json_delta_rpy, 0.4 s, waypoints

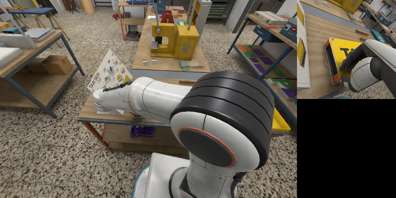R 404 341 97, 6 -3 -100, 83 -55 6, 15, tips 18 45 176, 34 80 178, 9 83 178, -14 57 90, -30 56 81. Base. Head 11 51. Camera 15 173 708, 62 12 -78, 20 -98 0

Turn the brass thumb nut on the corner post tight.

{"arm": {"position": {"x": 0.5, "y": -0.2, "z": -0.6}, "rotation": {"roll": 2.4, "pitch": 0.0, "yaw": -44.6}, "grip": 0.00, "thumb": {"thumb_x": 6.9, "thumb_y": 21.9, "thumb_z": -7.0}, "index": {"index_x": -2.4, "index_y": -10.2, "index_z": -3.7}, "middle": {"middle_x": -0.9, "middle_y": -12.0, "middle_z": -6.0}, "ring": {"ring_x": 0.1, "ring_y": 1.1, "ring_z": -6.7}, "little": {"little_x": 0.2, "little_y": 1.3, "little_z": -5.4}}, "base": {"forward": -0.2, "left": 0.1, "turn_left": 0.0}}
